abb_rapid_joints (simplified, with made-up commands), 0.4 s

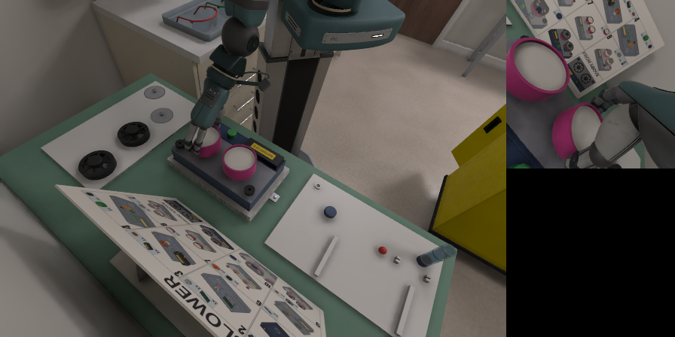R joints 60 36 131 -25 -19, 298 -400 113, -14 -15 -98, 72 -70 0, 74, tips 15 3 124, 24 92 126, 6 92 125. Torso joints 738. Base. Camera 716 -421 563, -54 20 -81, 26 96 6
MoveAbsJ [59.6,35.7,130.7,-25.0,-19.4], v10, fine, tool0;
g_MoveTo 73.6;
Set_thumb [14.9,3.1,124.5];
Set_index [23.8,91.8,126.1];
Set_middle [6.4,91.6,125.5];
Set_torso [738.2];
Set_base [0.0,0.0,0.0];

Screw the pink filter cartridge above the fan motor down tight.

MoveAbsJ [60.5,35.4,130.2,-23.2,-9.9], v20, fine, tool0;
g_MoveTo 58.6;
Set_thumb [15.9,20.4,124.1];
Set_index [23.0,85.5,126.6];
Set_middle [6.5,83.2,125.1];
